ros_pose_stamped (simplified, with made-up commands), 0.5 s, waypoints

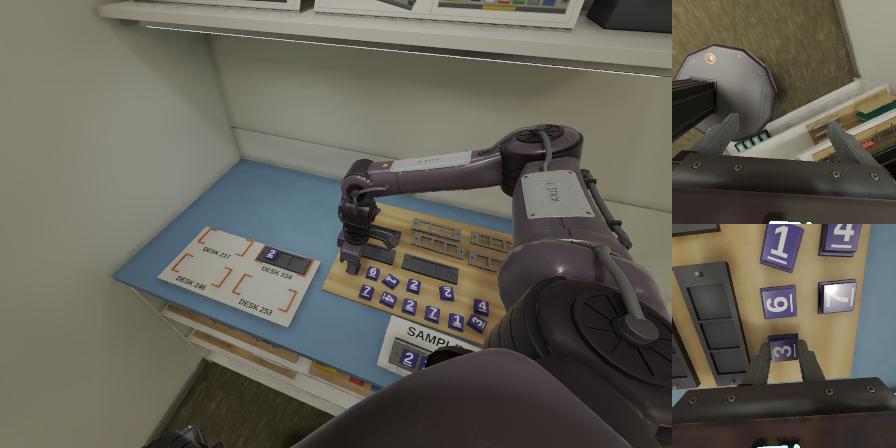R 450 -335 26, 0 1 -100, -56 83 0, 32. L 240 121 30, 7 10 -99, 99 7 7, 110. Base. Head -34 46. Camera 120 -47 643, 57 -39 -72, -57 -82 0
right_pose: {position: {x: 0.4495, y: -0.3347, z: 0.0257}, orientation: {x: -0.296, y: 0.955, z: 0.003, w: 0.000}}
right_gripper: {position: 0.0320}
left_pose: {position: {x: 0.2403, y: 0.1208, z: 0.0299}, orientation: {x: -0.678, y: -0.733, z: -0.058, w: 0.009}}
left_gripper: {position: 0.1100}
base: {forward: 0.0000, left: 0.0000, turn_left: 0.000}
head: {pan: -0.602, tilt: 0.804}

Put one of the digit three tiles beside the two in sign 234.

right_pose: {position: {x: 0.4513, y: -0.3328, z: 0.0465}, orientation: {x: -0.296, y: 0.955, z: 0.001, w: 0.002}}
right_gripper: {position: 0.0000}
left_pose: {position: {x: 0.2402, y: 0.1209, z: 0.0300}, orientation: {x: -0.678, y: -0.733, z: -0.058, w: 0.009}}
base: {forward: -0.0002, left: 0.0000, turn_left: 0.000}
